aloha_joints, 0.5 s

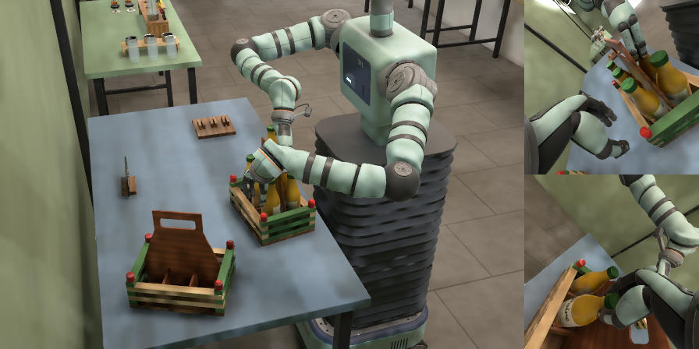R joints 82 25 -76 112 71 -70 51, 360 124 172, 16 -2 -99, 24 97 2, 17, tips 14 25 104, 19 55 105, 3 53 104. L joints 42 65 -32 100 122 -81 -20, 471 249 162, 0 -1 -100, -26 97 -1, 35, tips 13 -15 104, 18 -64 105, 3 -63 105. Torso joints 280. Base. Camera 802 1418 1019, -24 -81 -54, -96 29 -1
[0.730, 1.130, -0.563, 1.740, 2.122, -1.421, -0.354, 0.44, 0.013, -0.015, 0.104, 0.018, -0.064, 0.105, 0.003, -0.063, 0.105, 1.437, 0.434, -1.330, 1.960, 1.232, -1.221, 0.899, 0.21, 0.014, 0.025, 0.104, 0.019, 0.055, 0.105, 0.003, 0.053, 0.104, 0.280, 0.000, 0.000, 0.000]

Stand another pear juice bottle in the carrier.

[0.730, 1.129, -0.563, 1.740, 2.122, -1.421, -0.354, 0.44, 0.013, -0.015, 0.104, 0.018, -0.064, 0.105, 0.003, -0.063, 0.105, 1.418, 0.428, -1.340, 1.954, 1.206, -1.212, 0.895, 0.03, 0.015, 0.043, 0.098, 0.017, 0.041, 0.101, 0.003, 0.050, 0.102, 0.280, 0.000, 0.000, 0.000]
